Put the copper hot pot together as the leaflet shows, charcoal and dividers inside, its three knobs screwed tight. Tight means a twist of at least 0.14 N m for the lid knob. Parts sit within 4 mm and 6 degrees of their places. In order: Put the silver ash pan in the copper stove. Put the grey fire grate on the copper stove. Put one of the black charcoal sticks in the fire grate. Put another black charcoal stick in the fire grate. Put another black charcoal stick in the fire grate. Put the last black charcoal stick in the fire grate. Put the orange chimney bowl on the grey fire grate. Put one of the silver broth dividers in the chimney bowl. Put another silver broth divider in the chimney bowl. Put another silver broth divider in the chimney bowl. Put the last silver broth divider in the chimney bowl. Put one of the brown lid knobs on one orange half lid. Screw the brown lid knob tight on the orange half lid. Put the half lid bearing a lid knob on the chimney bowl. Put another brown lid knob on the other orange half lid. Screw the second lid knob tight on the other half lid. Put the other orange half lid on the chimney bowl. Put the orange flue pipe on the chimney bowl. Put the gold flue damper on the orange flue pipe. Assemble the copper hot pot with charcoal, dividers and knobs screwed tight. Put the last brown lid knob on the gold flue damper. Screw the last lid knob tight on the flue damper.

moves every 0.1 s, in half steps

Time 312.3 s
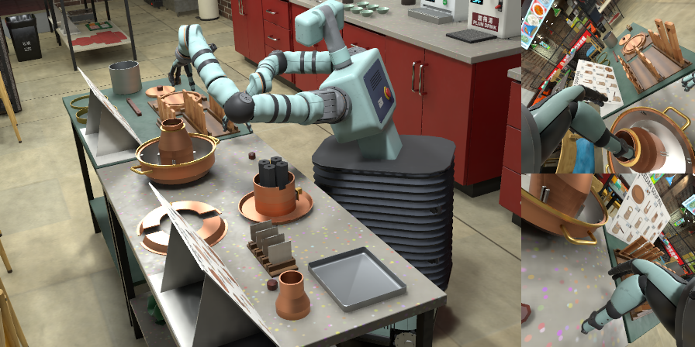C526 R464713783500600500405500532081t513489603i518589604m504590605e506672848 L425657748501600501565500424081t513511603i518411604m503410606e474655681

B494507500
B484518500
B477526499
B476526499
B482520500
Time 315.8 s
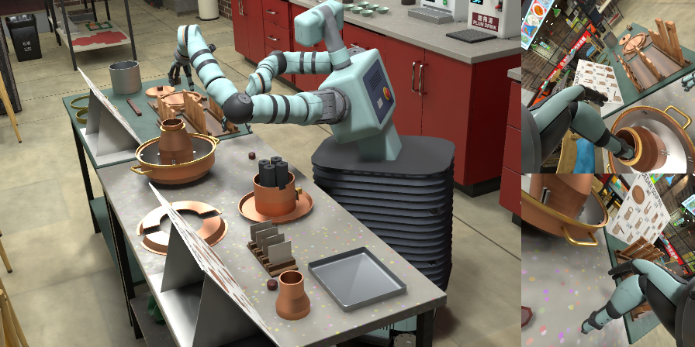C526 R463713782500600500405500532081t513489603i518589604m504590605e506672847 L424657748501600501564500423081t513511603i518411604m503410606e473655680

hold
hold
hold
hold
hold
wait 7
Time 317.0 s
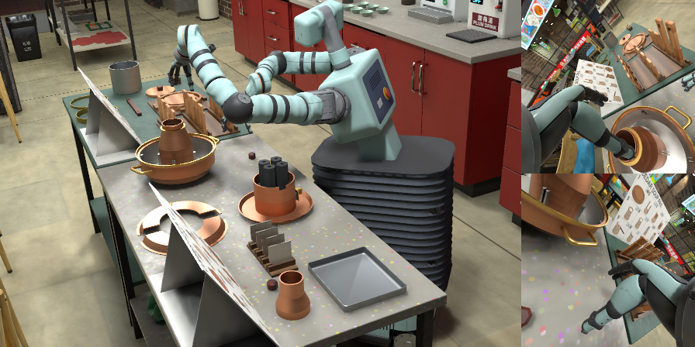C526 R463713783500600500405500532081t513489603i518589604m504590605e506672847 L424657748501600501564500423081t513511603i518411604m503410606e473655680

B495505500
B484514500
B475522500
B474523500
B480518500
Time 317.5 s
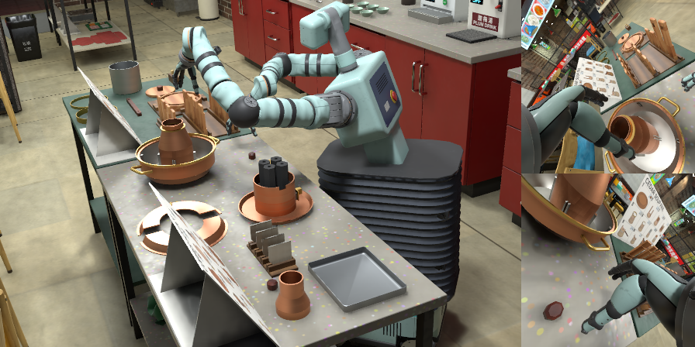C526 R469713771500600500405500532081t513489603i518589604m504590605e511671836 L430657736500600501564501423081t513511603i518411604m503410606e479655669

hold
hold
hold
hold
hold
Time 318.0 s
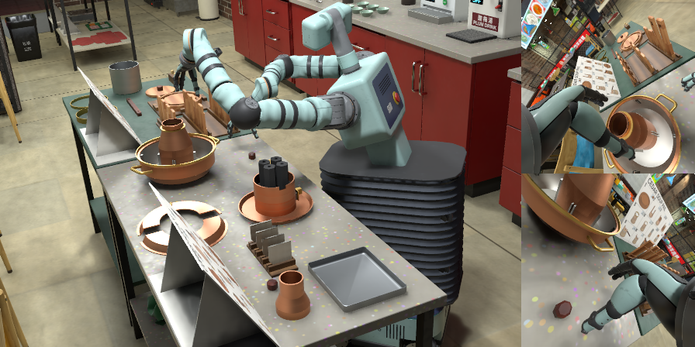C526 R469714770500600499405501533081t513489603i518589604m504590605e512672834 L430658736501600500564499423081t513511603i518411604m503410606e479655667

hold
hold
hold
hold
hold
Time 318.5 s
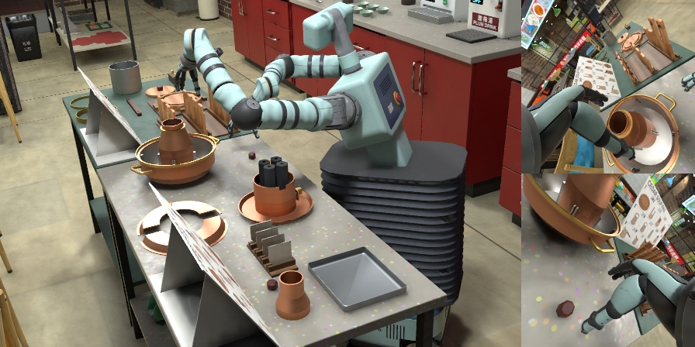C526 R469713769500600500405500532081t513489603i518589604m504590605e512672834 L431657734501600500564500423081t513511603i518411604m503410606e479655666

hold
hold
hold
B503497500
B511488500
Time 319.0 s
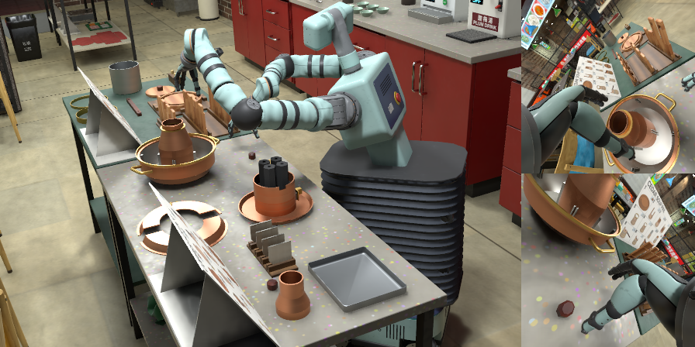C526 R469713769500600500405500532081t513489603i518589604m504590605e512672834 L431657734500600501564500423081t513511603i518411604m503410606e479655667

B521479500
B525476500
B521479500
B511488500
hold
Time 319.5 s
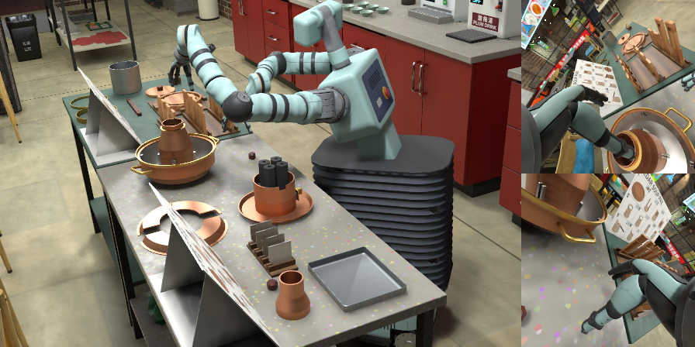C526 R463714785501600499405501532081t513489603i518589604m504590605e506672848 L424658750501600500564499423081t513511603i518411604m503410606e474655680

hold
hold
hold
hold
hold
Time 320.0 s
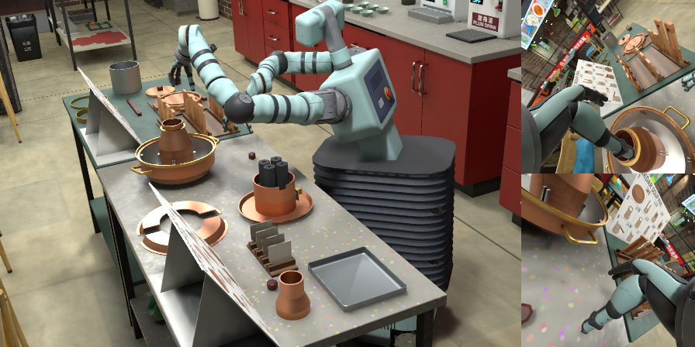C526 R464714783500600500405500532081t513489603i518589604m504590605e507672848 L425658748501600500564500423081t513511603i518411604m503410606e474655680

hold
hold
hold
hold
hold
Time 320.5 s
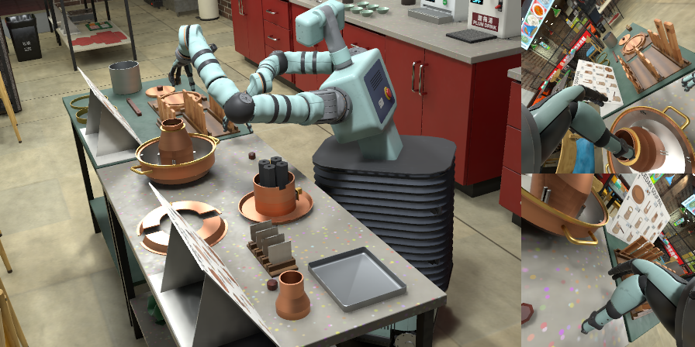C526 R464713783500600500405500532081t513489603i518589604m504590605e507672848 L425657748501600501564500424081t513511603i518411604m503410606e474655680

hold
hold
hold
hold
hold
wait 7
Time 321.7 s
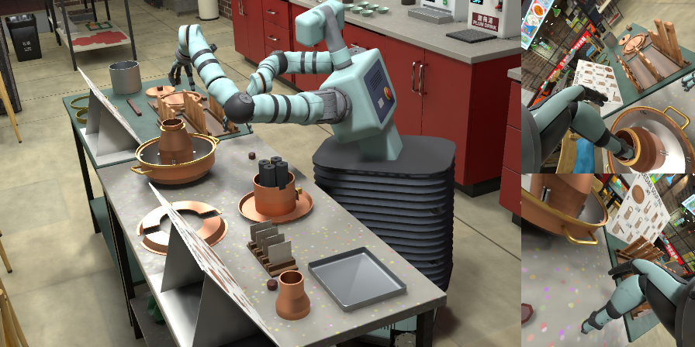C526 R464713783500600500405500532081t513489603i518589604m504590605e507672847 L425657748501600501564500423081t513511603i518411604m503410606e474655680

B498503500
B490511500
B481522501
B476527501
B479524501
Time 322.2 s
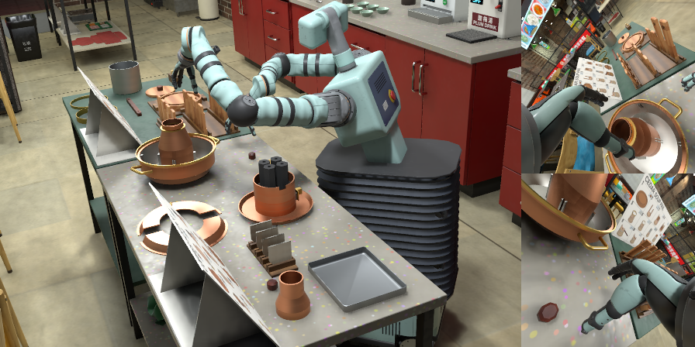C526 R468713772500600500405500532081t513489603i518589604m504590605e510671837 L429657737500600500565500424081t513511603i518411604m503410606e478655669

B487515501
hold
hold
hold
hold
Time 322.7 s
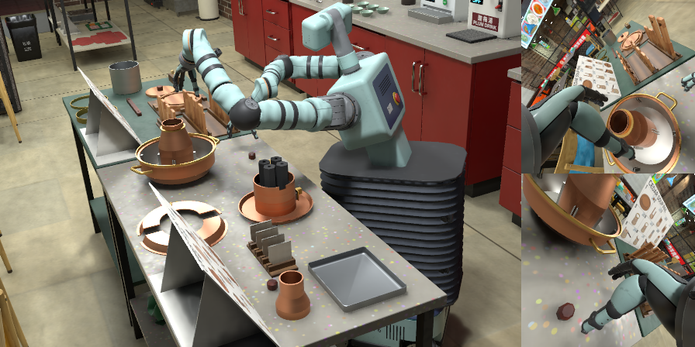C526 R468714769500600499405501532081t513489603i518589604m504590605e511672833 L430658734501600500565499424081t513511603i518411604m503410606e479655665

hold
hold
hold
hold
hold
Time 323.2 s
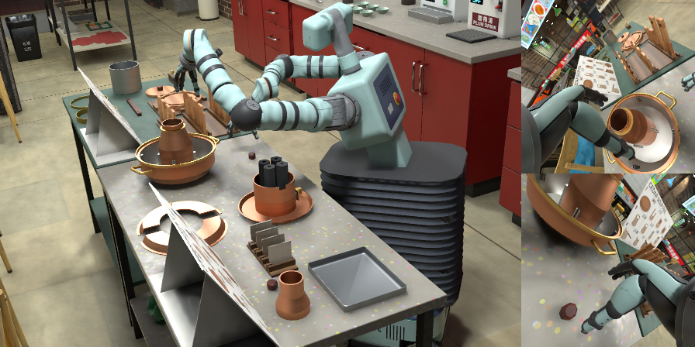C526 R469713768500600500405500532081t513489603i518589604m504590605e511672832 L430657733501600500565500424081t513511603i518411604m503410606e479655665

hold
hold
hold
B501499500
B506493500
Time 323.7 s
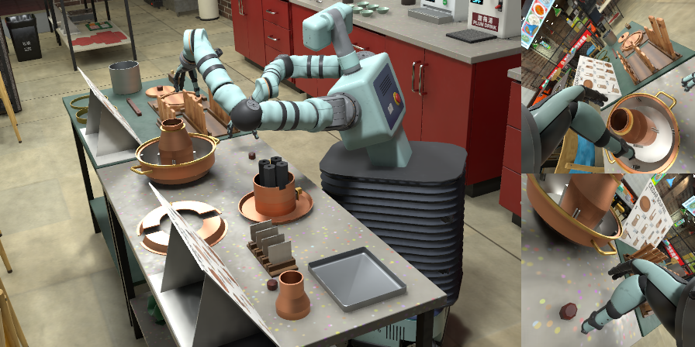C526 R469713767500600500405500532081t513489603i518589604m504590605e511672832 L430657732501600501565500424081t513511603i518411604m503410606e479655665

B515483499
B522475498
B523474498
B517481499
hold
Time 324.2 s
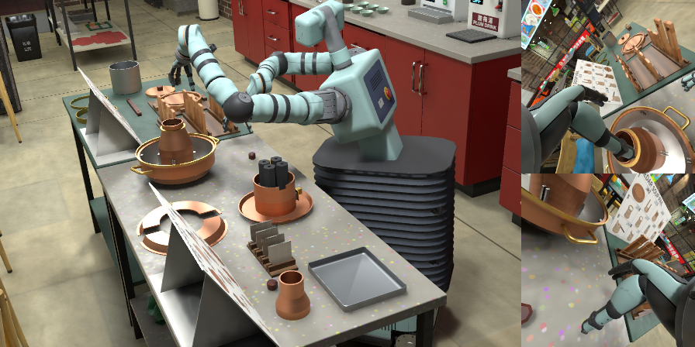C526 R463714784501600499405501533081t513489603i518589604m504590605e507672847 L425658750501600499564499423081t513511603i518411604m503410606e474655680

hold
hold
hold
hold
hold
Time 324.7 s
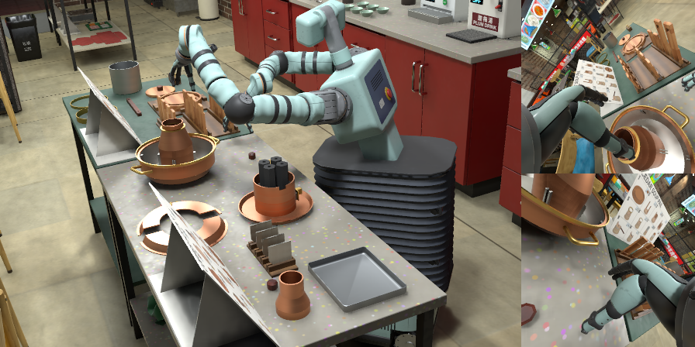C526 R464713782500600500405500533081t513489603i518589604m504590605e507672847 L425657748501600501564500423081t513511603i518411604m503410606e474655680

hold
hold
hold
hold
hold
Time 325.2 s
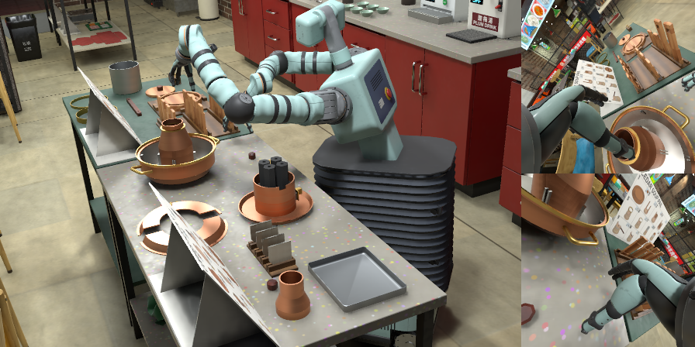C526 R464713782500600500405500532081t513489603i518589604m504590605e507672847 L425657747501600501564500423081t513511603i518411604m503410606e474655680

hold
hold
hold
hold
hold
hold
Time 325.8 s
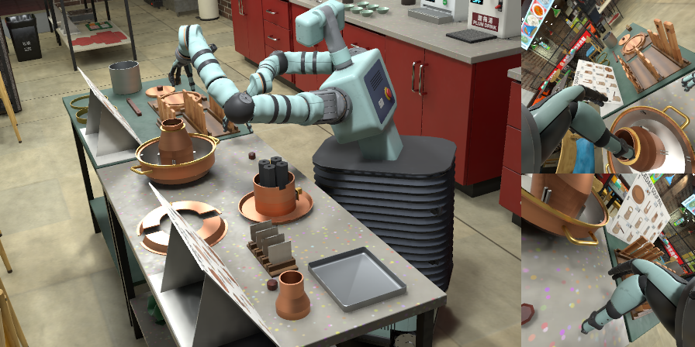C526 R464713782500600500405500532081t513489603i518589604m504590605e507672847 L425657748501600501564500423081t513511603i518411604m503410606e474655680

hold
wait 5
B498502500
B490509500
B481519500
B476524501
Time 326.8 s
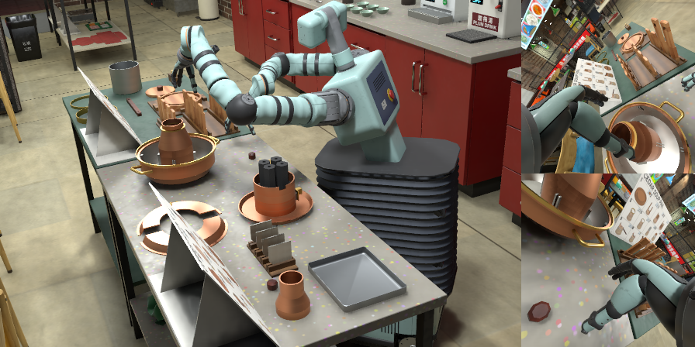C526 R467713776500600499405500532081t513489603i518589604m504590605e509671841 L428657741501600500564500423081t513511603i518411604m503410606e476655674

B478522501
B487513500
hold
hold
hold
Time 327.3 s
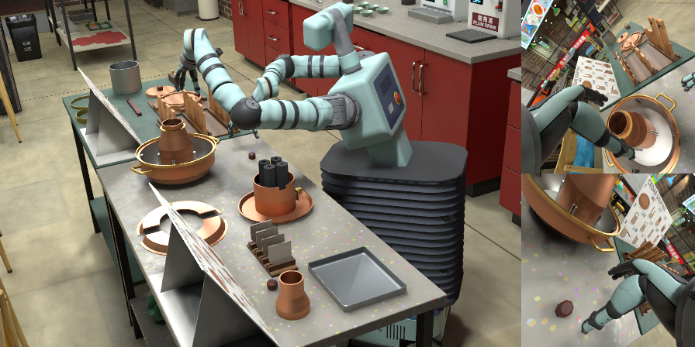C526 R469714770500600499405501533081t513489603i518589604m504590605e512672834 L430658736501600500564499423081t513511603i518411604m503410606e479655667

hold
hold
hold
hold
hold
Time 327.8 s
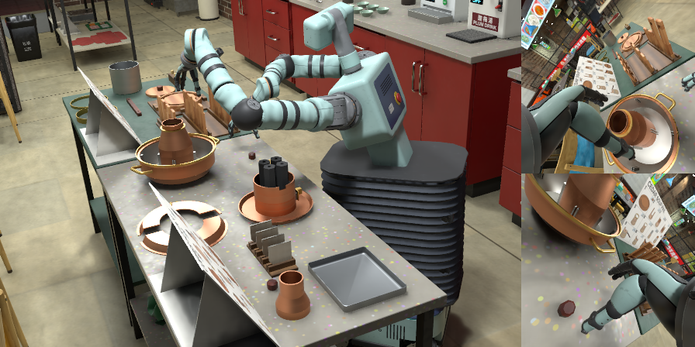C526 R470713769500600500405500532081t513489603i518589604m504590605e512672833 L431657734501600500564500423081t513511603i518411604m503410606e480655666

hold
hold
hold
hold
B501499500
